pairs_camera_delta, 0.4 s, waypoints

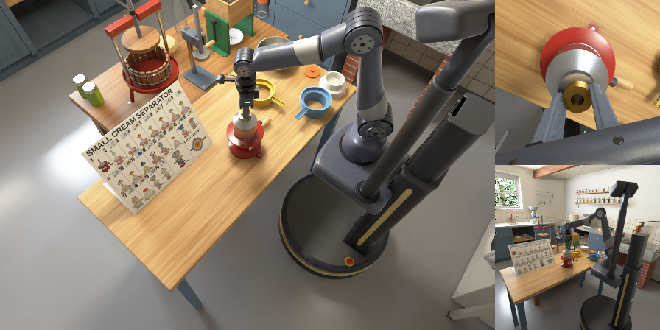R -8 -196 1200, -2 51 86, -8 -86 51, 31. Base. Camera 1155, 1 -51 -86

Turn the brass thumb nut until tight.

position x=+0 y=+0 z=+0 rotation rx=-0.4 ry=+0.0 rz=+0.0 grip=+13 | base forward=+0 left=+0 turn_left=+0.0
